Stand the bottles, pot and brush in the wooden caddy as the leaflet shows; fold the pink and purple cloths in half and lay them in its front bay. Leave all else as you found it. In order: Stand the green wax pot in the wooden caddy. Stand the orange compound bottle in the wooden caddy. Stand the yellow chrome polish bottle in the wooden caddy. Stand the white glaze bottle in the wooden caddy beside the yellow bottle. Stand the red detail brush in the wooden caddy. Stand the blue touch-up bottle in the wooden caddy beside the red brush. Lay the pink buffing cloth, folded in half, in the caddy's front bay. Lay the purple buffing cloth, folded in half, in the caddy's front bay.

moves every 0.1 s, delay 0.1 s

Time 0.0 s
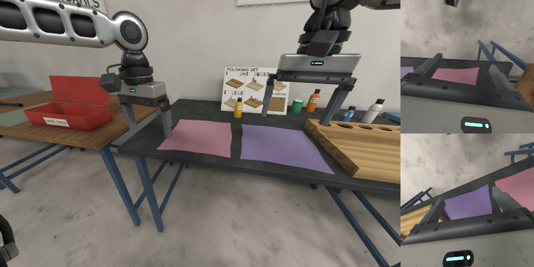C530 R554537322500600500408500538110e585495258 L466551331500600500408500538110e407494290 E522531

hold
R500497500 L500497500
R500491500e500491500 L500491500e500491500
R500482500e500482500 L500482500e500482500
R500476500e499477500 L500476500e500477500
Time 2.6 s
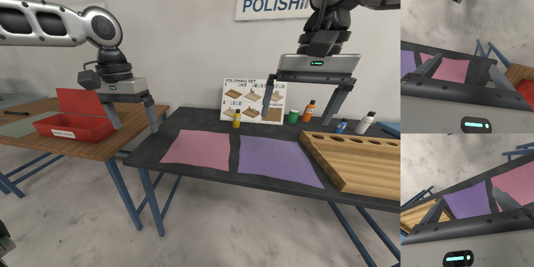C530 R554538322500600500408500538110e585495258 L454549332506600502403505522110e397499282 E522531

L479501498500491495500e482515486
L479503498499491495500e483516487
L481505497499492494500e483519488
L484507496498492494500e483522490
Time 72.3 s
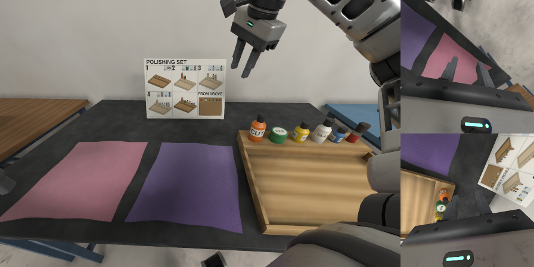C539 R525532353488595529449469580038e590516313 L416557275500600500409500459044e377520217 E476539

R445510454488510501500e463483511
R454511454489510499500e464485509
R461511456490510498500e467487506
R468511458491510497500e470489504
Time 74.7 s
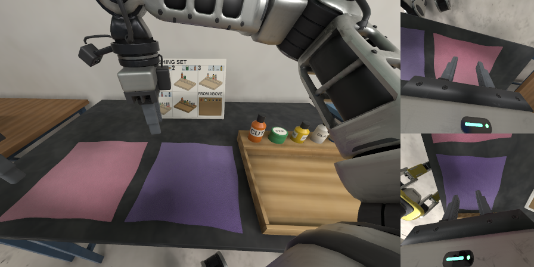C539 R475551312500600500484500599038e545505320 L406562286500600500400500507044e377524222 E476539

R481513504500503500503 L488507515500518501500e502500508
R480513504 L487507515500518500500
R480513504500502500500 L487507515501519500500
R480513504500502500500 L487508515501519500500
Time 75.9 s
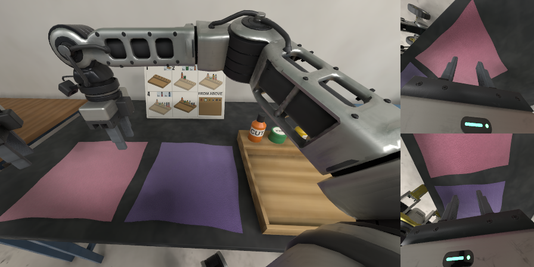C539 R449568318501600500495500600041e521514318 L390572306500600500438500579044e381528235 E476539

R482513504500502500500 L487507515501518500500
R482512504501503500500 L487508515501518500500
R482511503501503500503 L487507515500519500500
R484510503 L488507515500519501500
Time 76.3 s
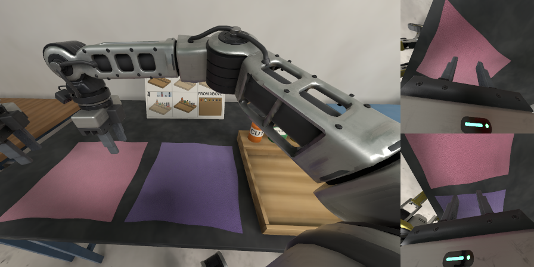C539 R440574319500600500499500600041e511519314 L383575313501600500466500594044e384529243 E476539

R486510503500501501500 L488507515501518501500
R489508503500501501500 L488507514501517500500
R491505502500501500500 L489506513500515500500
R493505501500501500500 L492505510500512501500
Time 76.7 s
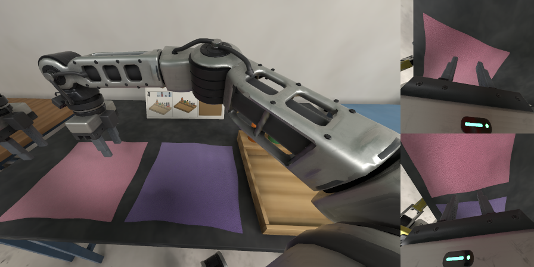C539 R435577321500600500500500600044e507522312 L379578319500600500489500599044e387530247 E476539

R494505501 L494503506500508501500
R496503501 L497502503500504500500
hold
hold
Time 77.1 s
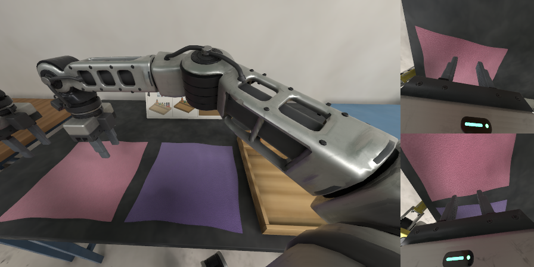C539 R432579321500600500501500600044e504524310 L376579322500600500502500600044e389531251 E476539

L500499500
R500501500 L500501500
R501507499 L500507498
R502516498 L500516497
R504527497 L500527495501499500500
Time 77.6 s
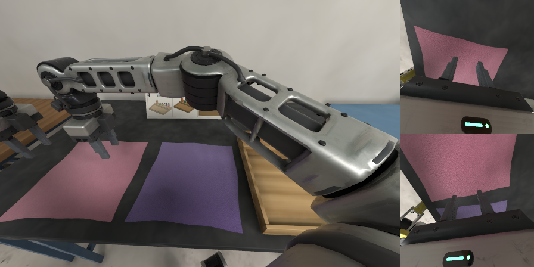C539 R432581321500600500501500600044e504525311 L376582321500600500502500600044e388533251 E476539

R505535496 L500534495e493513492
R504535497 L499535495500499500500e495512494
R503531497 L500531497
R502527499 L500526498
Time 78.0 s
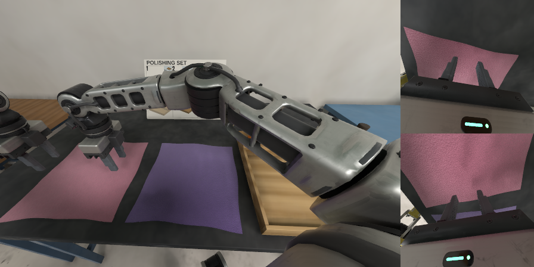C539 R434596319500600500501500600044e505532313 L376596319500600500500500600044e386539248 E476539

R500520500 L500520500
R500515500 L500516500
R500511500 L500511500
R500506500 L500505500
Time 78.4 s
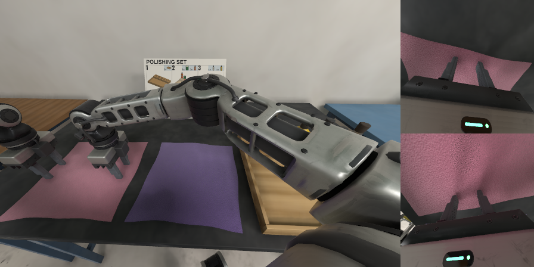C539 R434603319500600500501500600044e505535313 L376603319500600500500500600044e387541248 E476539

R500504500500499500497
hold
R500504500500500499500
hold
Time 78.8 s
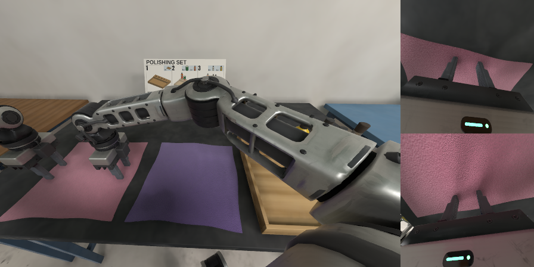C539 R434604319499600500501500600042e505535313 L376603320500600501500499600044e387542248 E476539

hold
R500504500500500500492 L500505500500500500490
R501504500500500500490 L499505500500500500490
R501504501500500500491 L499505500500500500490
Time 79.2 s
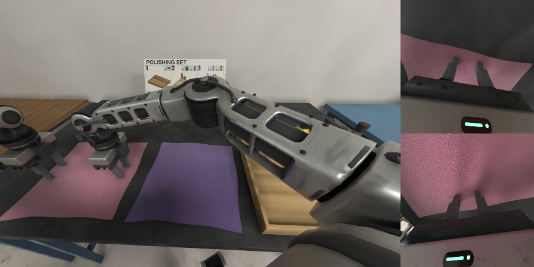C539 R434604319500600500501500600035e505535313 L376603319500600500500500600035e386542248 E476539

R502504501500500499490 L498505501500500500490
R502504501500500499492 L498505501500500500490
R502504501500500499490 L497505500
R502504501
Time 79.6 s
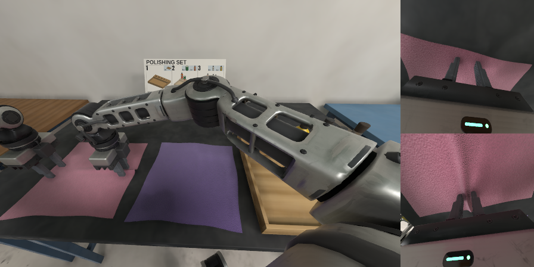C539 R434604319500600500501500600019e505535313 L376603320500600500500500600035e387542249 E476539

R502503501500500500493 L496504500500500500490
R502502501500500500493 L497502501500500500490
R502500501500500499495 L498500501500500500490
L499500500500500500492
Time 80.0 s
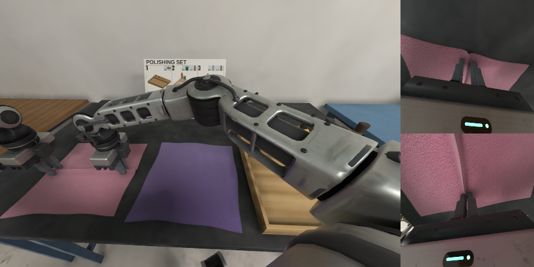C539 R435604319499600500501500600002e506535313 L375603319500600500500500600014e387542248 E476539

L499500500500500500493
hold
L499500500500500500495
hold
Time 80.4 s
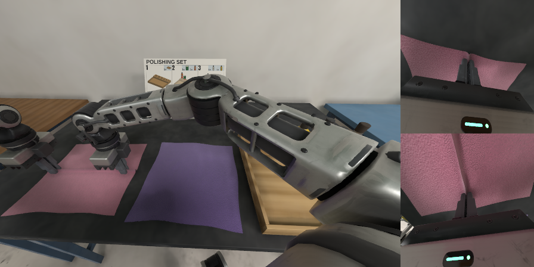C539 R435604319500600500501500600002e506535313 L375603319500600500500500600004e387542248 E476539

hold
R501493501 L500493500
R501485501 L500485500
R501477500501500500500e501484500 L499477500502500501500
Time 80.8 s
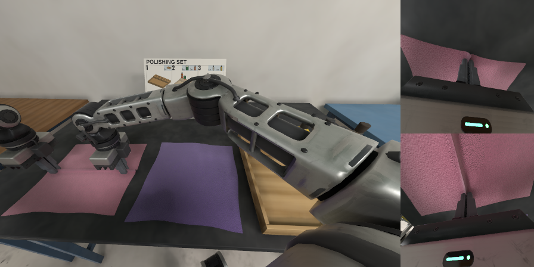C539 R435603319500600500501500600002e506534313 L375602319500600500500500600002e387541248 E476539

R501472500503500500500e500479499 L499472500503500501500
R500463500505500499500 L499464500505500500500
R500457500506500499500 L500457500507500500500e493480488
R501453499507500499500 L499453499507500500500
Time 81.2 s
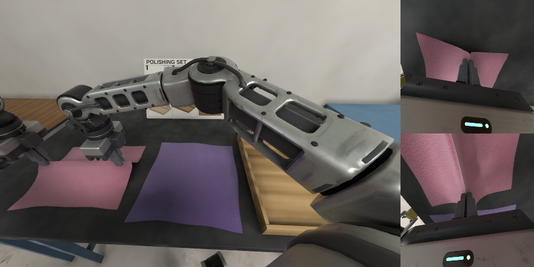C539 R435590319500600505501495600002e507526313 L375590319500600505501495600002e385536245 E476539

R501452499508500500500 L500452500507500500500
R501452500508500500500 L500451500508499500500
R503454501507499499500 L502452499508499500500
R510457503506497499500 L509456496506497500500
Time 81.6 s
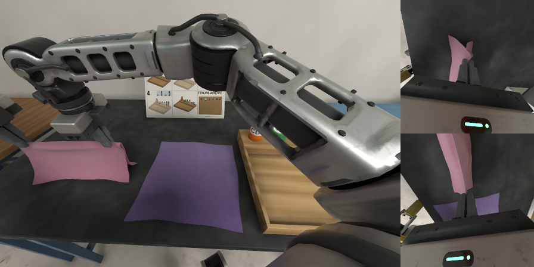C539 R436566319500599517501483599002e508510309 L375566319500598517500483598002e382526239 E476539

R520463505505494500500e520474504 L519462494505495500500
R531475508503491500500 L531474490503491500500
R538487510500488499500 L540486486500488500500
R542496511498487499500 L545496484498487500500
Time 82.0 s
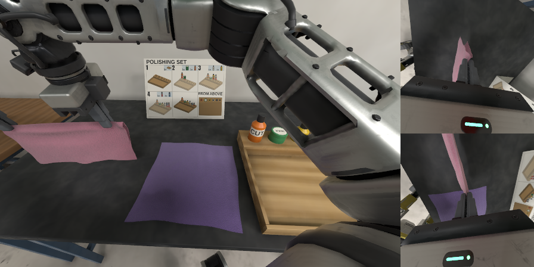C539 R443554321498597523493477597002e517504311 L383554317498597523493476597002e381523235 E476539

R542499512498487499500 L547499483498486500500
R542500511498487499500 L548500482498486499500e502492500
R541500511498487499500 L549501482497486499500
R541500511498487498500 L550501483497486499500
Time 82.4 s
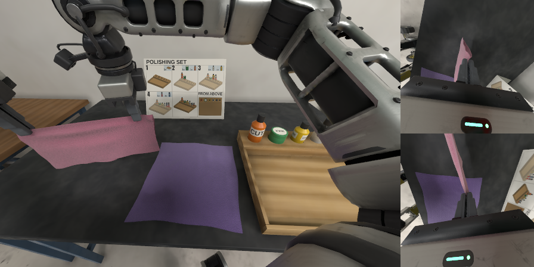C539 R461553326494598520473479594002e536504319 L403553310494598521473478594002e381520234 E476539

R540501511498487498500 L551500484497486499500
R539501511498487498500 L552500484497486499500
R538500510498487499500 L552500484498487499500
R536500509498487499500e535506498 L549501485498488499500e516486520
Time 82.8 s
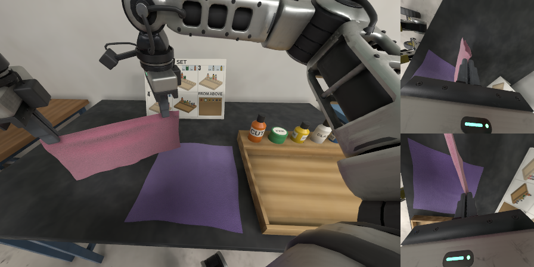C539 R480553331492598515453483586002e559509322 L427553302491598516452482586002e387516242 E476539

R532500507498489498500 L545501487498488499500
R524500505499492498500 L534500490498491499500
R516500504500494499500 L523500493498494499500
R507500502 L511501496
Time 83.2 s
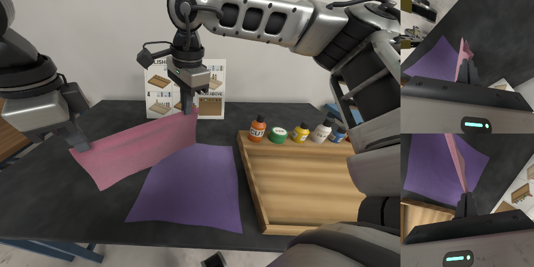C539 R492553333491599512441485579002e567510321 L443553298490599513441484579002e392512248 E476539

L504501498
hold
hold
L500500500
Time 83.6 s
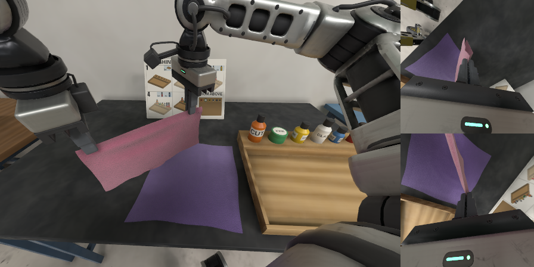C539 R494553334491599512439485578002e569511320 L446553297491599512439485578002e393511249 E476539

B500500496
B500500487
B500500476
R502500501 B500500466
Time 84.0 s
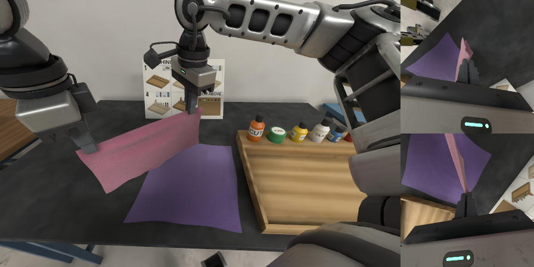C539 R493553334491599512439485578002e569511320 L446553297491599512439485578002e393511249 E476539

B500500456
L501500500 B500500448
R501500500 B500500441
B500500434
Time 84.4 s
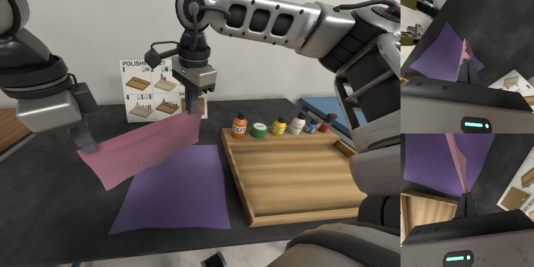C539 R494553334491599512439485578002e570511320 L446553297491599512439485578002e393511249 E476539

B500500428
R501500500 L500500500 B500500424
B500500421
B500500419
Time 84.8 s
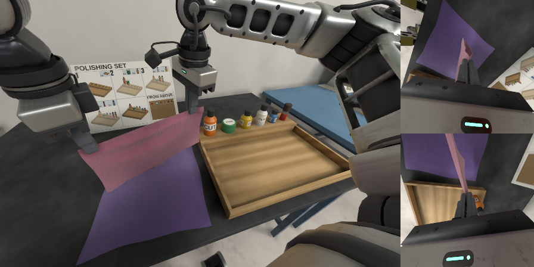C539 R494553334491599512439485578002e570511320 L446553297491599511439485578002e393511249 E476539

B500500419
B500500421
B500500423
B500500427
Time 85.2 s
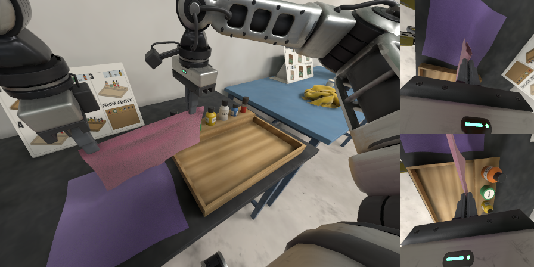C539 R494553334491599512439485578002e570511320 L446553297491599511439485578002e393511249 E476539

B500500432
B500500438
B500500446
B500500454
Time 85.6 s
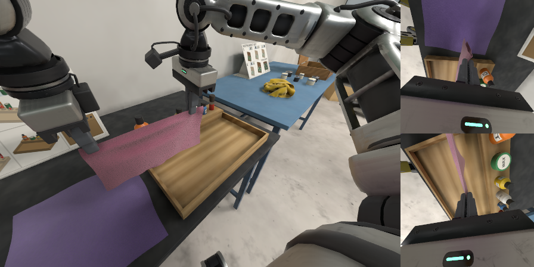C539 R494553334491599512439485578002e570511320 L446553297491599511439485578002e393511249 E476539

L499500499 B500500463
R499500500 B500500473
B500500483
R499500500 L498500499
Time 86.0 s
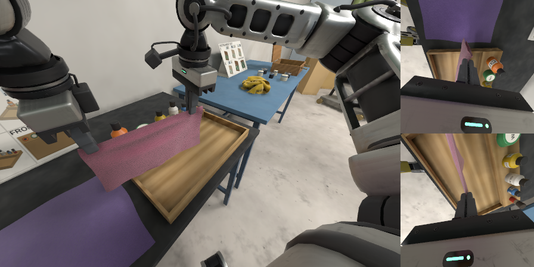C539 R494553334491599512439485578002e570511320 L446553297491599511439485578002e393511249 E476539

hold
hold
hold
hold
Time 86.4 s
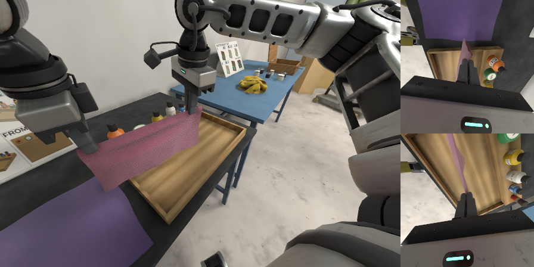C539 R494553334491599512439485578002e569511320 L446553297491599512439485578002e393511249 E476539

R499500509500499500500 L500500507500499500500
R497500519501497501500 L501500515501497501500
R496501533502495501500 L502501525502495502500
R495500544502494502500 L503500534502494502500
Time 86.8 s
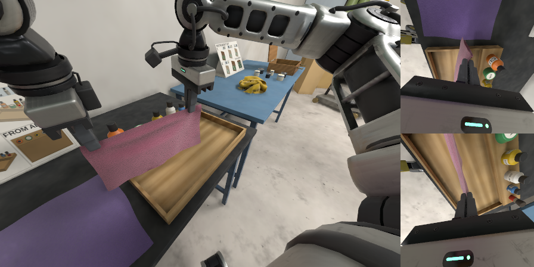C539 R493553338490599512437485576002e569512321 L446553300490599512437485576002e395511251 E476539

R493500551502493502500 L503500539502493502500
R492500553503493502500 L503501542503493502500
R492500553504493502500 L503501542503493503500
R493501553504493503500 L504502542503492503500e528498521
